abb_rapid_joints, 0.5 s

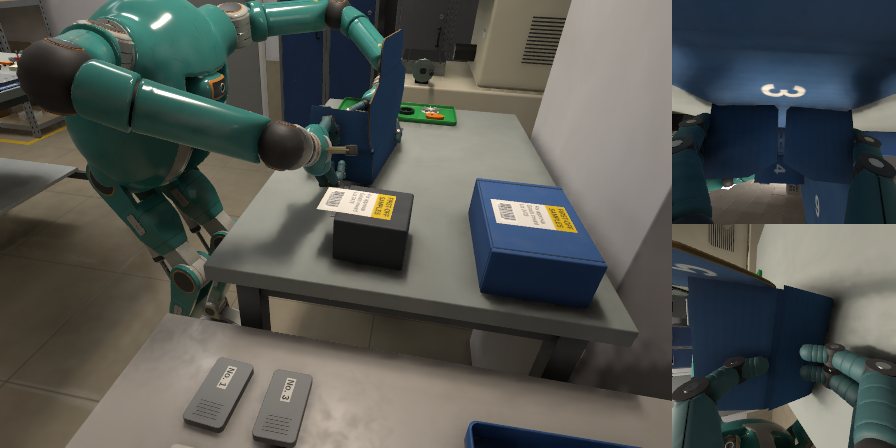R joints 102 80 -89 90 -7 50 -110, 558 -146 919, 6 92 -39, 20 -39 -90, 30, tips 0 -24 129, 12 23 130, -12 23 131. L joints 109 72 -95 93 -18 42 3, 554 87 881, 2 -85 -53, 100 2 0, 126, tips 0 78 143, 12 -82 142, -12 -84 139. Torso joints 382. Base. Camera 822 -882 1246, -28 79 -54, 93 35 3
T_ROB_R: MoveAbsJ [101.8,80.0,-88.8,90.3,-6.9,50.4,-110.3], vmax, fine, tool0;
T_ROB_R: g_MoveTo 29.8;
T_ROB_R: Set_thumb [0.0,-23.7,129.4];
T_ROB_R: Set_index [11.5,23.3,130.2];
T_ROB_R: Set_middle [-11.5,23.3,131.0];
T_ROB_L: MoveAbsJ [108.7,72.3,-95.5,92.9,-17.6,41.8,2.5], vmax, fine, tool0;
T_ROB_L: g_MoveTo 126.1;
T_ROB_L: Set_thumb [0.0,77.6,143.4];
T_ROB_L: Set_index [11.5,-82.0,142.0];
T_ROB_L: Set_middle [-11.5,-84.1,139.3];
Set_torso [381.8];
Set_base [0.0,0.0,0.0];

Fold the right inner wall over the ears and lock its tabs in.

T_ROB_R: MoveAbsJ [114.9,80.6,-97.7,100.2,-22.2,37.8,-94.4], vmax, fine, tool0;
T_ROB_R: g_MoveTo 30.6;
T_ROB_R: Set_thumb [0.0,-24.1,129.7];
T_ROB_R: Set_index [11.5,23.3,130.1];
T_ROB_R: Set_middle [-11.5,23.2,131.1];
T_ROB_L: MoveAbsJ [108.4,72.1,-95.4,92.8,-17.5,41.6,2.2], vmax, fine, tool0;
T_ROB_L: Set_thumb [0.0,79.9,142.8];
T_ROB_L: Set_index [11.5,-79.3,144.0];
T_ROB_L: Set_middle [-11.5,-86.1,139.1];
